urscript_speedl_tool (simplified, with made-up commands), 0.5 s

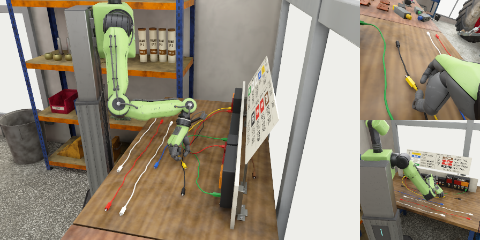R 11 676 1019, 19 97 -14, -68 3 -73, 8, tips 17 30 106, 18 64 108, 6 44 74, -10 41 66. Base. Camera 697, 0 44 90, 100 0 0

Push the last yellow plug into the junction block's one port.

speedl(in_tool([0.002, 0.014, 0.052, -0.03, -0.10, 0.04]), a=5)
rq_move(233)
set_thumb([0.000, 0.000, 0.000])
set_index([0.000, 0.000, 0.000])
set_middle([0.000, 0.000, 0.000])
set_ring([0.000, 0.000, 0.000])
set_base([0.000, 0.000, 0.000])
